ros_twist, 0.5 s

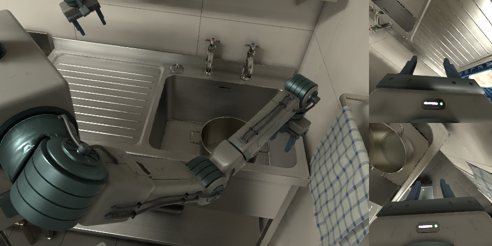R 727 -219 469, 2 -1 -100, 0 -100 1, 50. L 433 434 643, 39 17 -90, -91 22 -36, 69. Camera 22 -548 1197, 48 54 -69, 79 -61 7

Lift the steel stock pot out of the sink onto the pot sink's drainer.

right_twist: {linear: {x: 0.105, y: 0.128, z: 0.030}, angular: {x: -0.04, y: -0.32, z: 0.14}}
right_gripper: {position: 0.028}
left_twist: {linear: {x: 0.053, y: -0.032, z: -0.051}, angular: {x: -0.43, y: -0.07, z: 0.40}}
left_gripper: {position: 0.028}
